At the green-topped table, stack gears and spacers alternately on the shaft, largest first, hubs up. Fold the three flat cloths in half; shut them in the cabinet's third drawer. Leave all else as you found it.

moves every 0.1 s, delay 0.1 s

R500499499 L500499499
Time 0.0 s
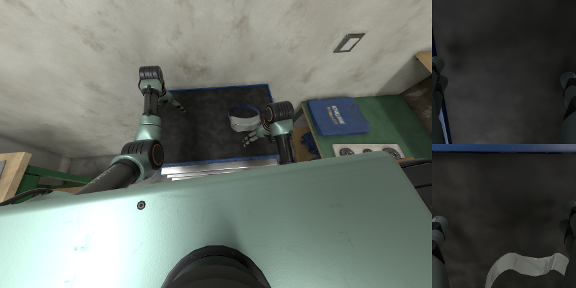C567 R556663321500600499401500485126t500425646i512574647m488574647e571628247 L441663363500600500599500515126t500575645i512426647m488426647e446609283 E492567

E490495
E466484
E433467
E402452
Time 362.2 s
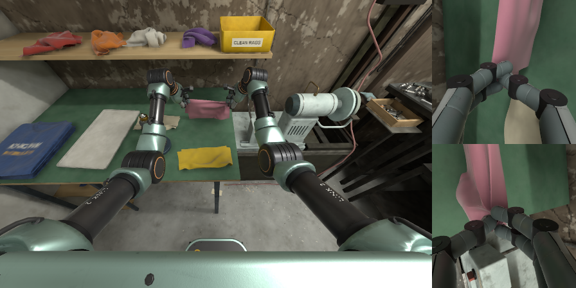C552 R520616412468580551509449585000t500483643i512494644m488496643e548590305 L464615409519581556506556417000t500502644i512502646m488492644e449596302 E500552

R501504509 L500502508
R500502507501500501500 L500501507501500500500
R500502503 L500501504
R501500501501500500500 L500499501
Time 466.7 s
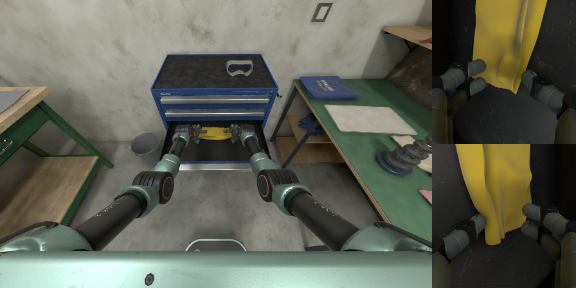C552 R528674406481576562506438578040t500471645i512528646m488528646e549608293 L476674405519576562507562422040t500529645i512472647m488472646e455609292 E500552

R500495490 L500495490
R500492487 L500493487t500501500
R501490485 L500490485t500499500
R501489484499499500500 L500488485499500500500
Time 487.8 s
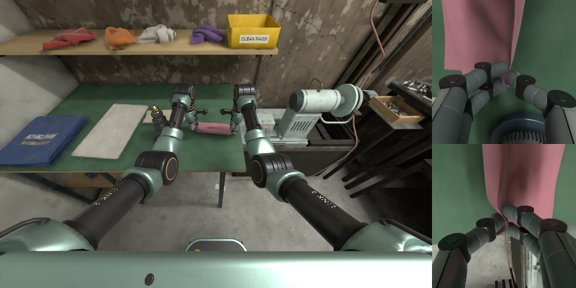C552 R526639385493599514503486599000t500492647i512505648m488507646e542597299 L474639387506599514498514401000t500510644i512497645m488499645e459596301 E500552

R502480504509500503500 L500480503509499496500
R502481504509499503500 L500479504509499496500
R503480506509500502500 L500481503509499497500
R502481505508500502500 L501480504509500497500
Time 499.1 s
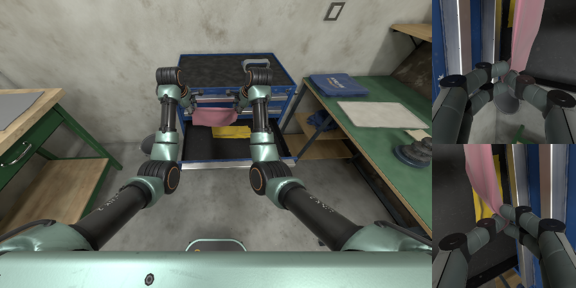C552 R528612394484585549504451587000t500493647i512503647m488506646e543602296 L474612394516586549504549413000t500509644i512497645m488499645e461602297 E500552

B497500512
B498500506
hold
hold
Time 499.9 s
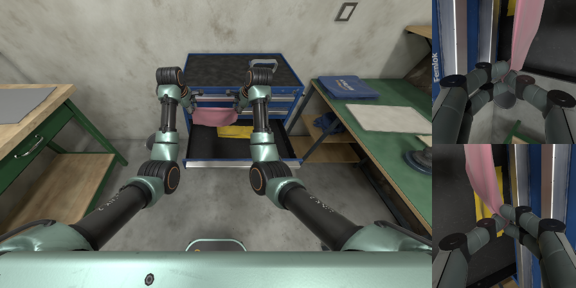C552 R528612394484585549504451587000t500493647i512503647m488506646e542602296 L474612394516586549504549413000t500509644i512497645m488499645e460602296 E500552

hold
hold
hold
hold
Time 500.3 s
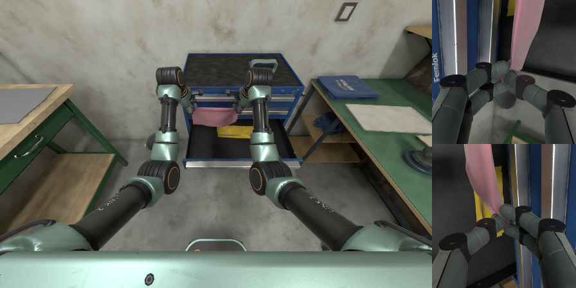C552 R528612394484585549504451587000t500493647i512503647m488506646e542602296 L474612394516586549504549413000t500509644i512497645m488499645e460602296 E500552

hold
hold
hold
hold
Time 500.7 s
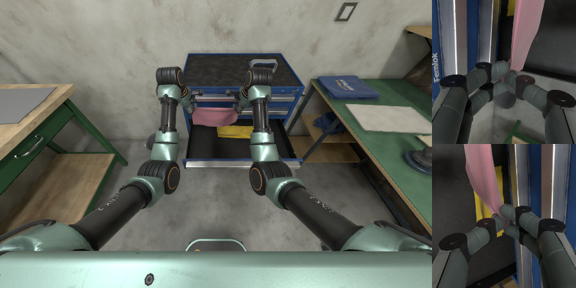C552 R528612394484585549504451587000t500493647i512503647m488506646e542602296 L474612394516586549504549413000t500509644i512497645m488499645e460602296 E500552

hold
hold
hold
hold
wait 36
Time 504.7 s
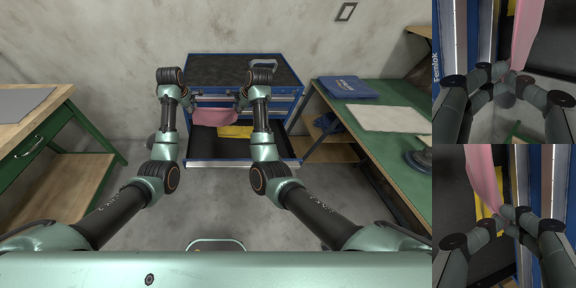C552 R528612394484585549504451587000t500493647i512503647m488506646e542602296 L474612394516586549504549413000t500509644i512497645m488499645e460602296 E500552

hold
hold
hold
hold
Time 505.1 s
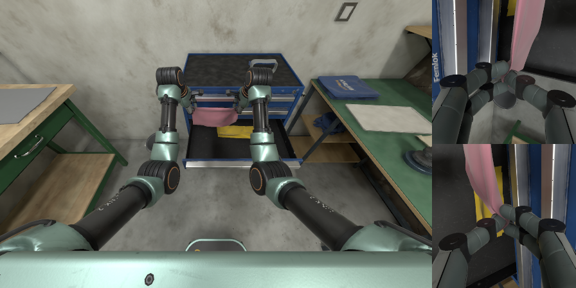C552 R528612394484585549504451587000t500493647i512503647m488506646e542602296 L474612394516586549504549413000t500509644i512497645m488499645e460602296 E500552

hold
hold
hold
hold
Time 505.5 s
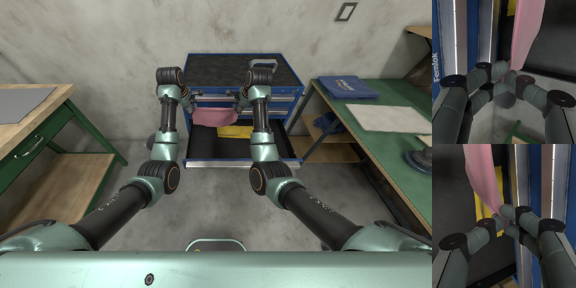C552 R528612394484585549504451587000t500493647i512503647m488506646e542602296 L474612394516586549504549413000t500509644i512497645m488499645e460602296 E500552

hold
hold
hold
hold
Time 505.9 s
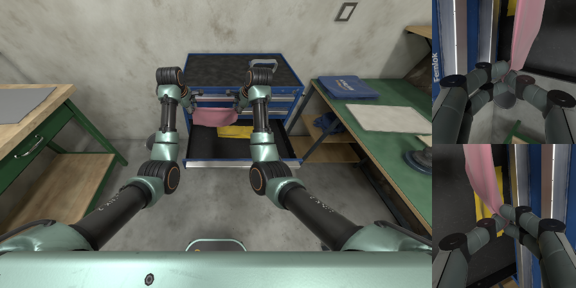C552 R528612394484585549504451587000t500493647i512503647m488506646e542602296 L474612394516586549504549413000t500509644i512497645m488499645e460602296 E500552

hold
hold
hold
hold
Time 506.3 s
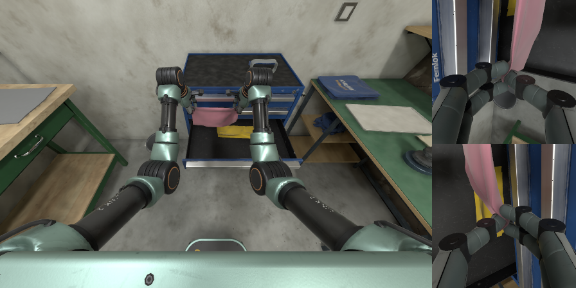C552 R528612394484585549504451587000t500493647i512503647m488506646e542602296 L474612394516586549504549413000t500509644i512497645m488499645e460602296 E500552

hold
hold
hold
hold
hold
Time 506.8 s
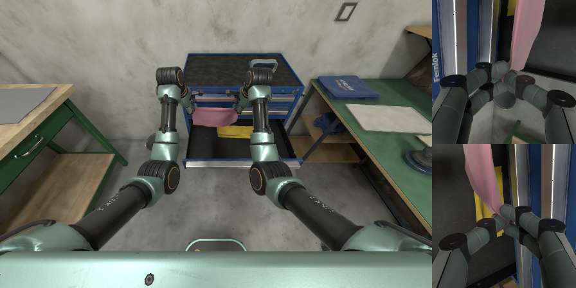C552 R528612394484585549504451587000t500493647i512503647m488506646e542602296 L474612394516586549504549413000t500509644i512497645m488499645e460602296 E500552

hold
R500502499 L500502499
R501506499 L501506499
R502510498 L501510498
R502512498501500500500 L502512498501500500500
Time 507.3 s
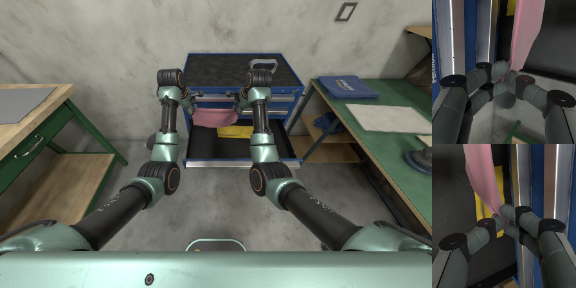C552 R528614394484585549504451587000t500493647i512503647m488506646e543602295 L475614394516586549504549413000t500509644i512497645m488499645e460602296 E500552

R502516498 L502517498
R502520498 L502520498501500500500
R502522498501500501500 L501522498501500500500
R502522498 L501522498
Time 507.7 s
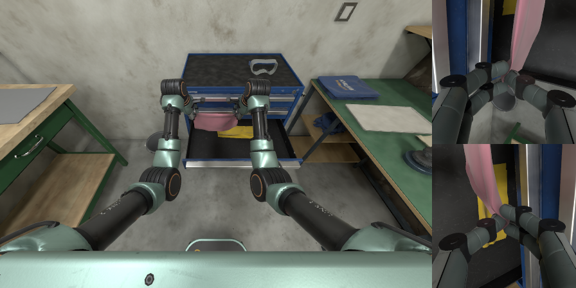C552 R529622394484585550504450586000t500493647i512503647m488506646e543606292 L475622394516585550504550414000t500509644i512497645m488499645e461606293 E500552

R502522498 L501522498501500500500
R501522498501499500500 L500522498
R500522498 L500522498
R500522498 L500521498
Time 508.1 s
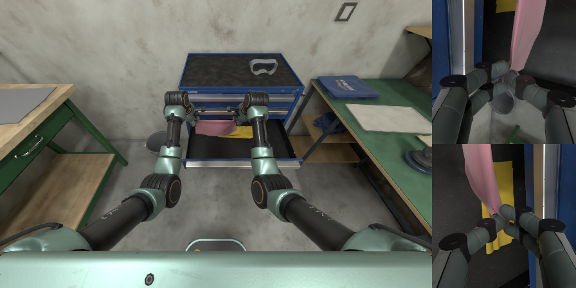C552 R529632393483584551504449586000t500493647i512503647m488506646e544610289 L476632394516584551504551414000t500509644i512497645m488499645e461610289 E500552

R500522498500500501500 L499522498
R500522498 L499522498
R500522497 L500522497
R501520497 L500520496
